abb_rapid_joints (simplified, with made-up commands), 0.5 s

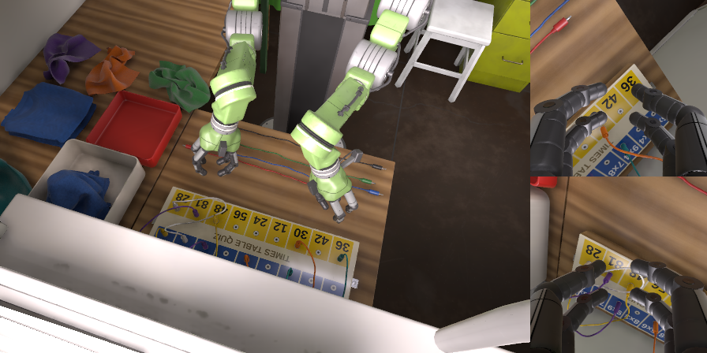R joints -15 -15 58 72 116 133 26, 511 -149 164, 21 -21 -95, -39 88 -28, 26, tips 18 -21 147, 18 21 147, -18 21 147, -18 -21 147. L joints -14 -5 59 56 102 142 0, 528 176 169, 7 35 -93, 65 70 31, 26, tips 18 21 147, 18 -21 147, -18 -21 146, -18 21 147. Torso joints 746. Base. Camera 911 99 942, -46 -13 -88, -30 95 2
T_ROB_R: MoveAbsJ [-15.1,-15.3,57.8,72.2,115.9,132.5,26.2], v10, fine, tool0;
T_ROB_R: g_MoveTo 25.8;
T_ROB_R: Set_thumb [18.3,-20.8,147.2];
T_ROB_R: Set_index [18.4,21.0,146.8];
T_ROB_R: Set_middle [-18.4,20.7,146.6];
T_ROB_R: Set_ring [-18.4,-20.8,146.6];
T_ROB_L: MoveAbsJ [-14.4,-4.7,58.5,56.1,102.2,141.7,0.3], v10, fine, tool0;
T_ROB_L: g_MoveTo 25.7;
T_ROB_L: Set_thumb [18.3,21.0,146.8];
T_ROB_L: Set_index [18.4,-20.7,146.9];
T_ROB_L: Set_middle [-18.4,-20.8,146.3];
T_ROB_L: Set_ring [-18.4,20.9,146.6];
Set_torso [746.2];
Set_base [0.0,0.0,0.0];

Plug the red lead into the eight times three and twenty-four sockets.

T_ROB_R: MoveAbsJ [-9.8,-30.0,69.3,66.9,100.6,137.4,-2.7], v300, fine, tool0;
T_ROB_R: g_MoveTo 26.0;
T_ROB_R: Set_thumb [18.3,-20.9,147.1];
T_ROB_R: Set_index [18.4,20.7,146.9];
T_ROB_R: Set_middle [-18.4,21.3,146.5];
T_ROB_R: Set_ring [-18.4,-20.8,146.8];
T_ROB_L: MoveAbsJ [-26.3,-13.4,65.5,39.2,80.7,145.4,-18.7], v200, fine, tool0;
T_ROB_L: g_MoveTo 25.6;
T_ROB_L: Set_thumb [18.3,21.1,146.8];
T_ROB_L: Set_index [18.4,-20.8,146.8];
T_ROB_L: Set_middle [-18.4,-21.7,146.4];
T_ROB_L: Set_ring [-18.4,21.0,146.5];
Set_base [-0.1,0.1,0.0];
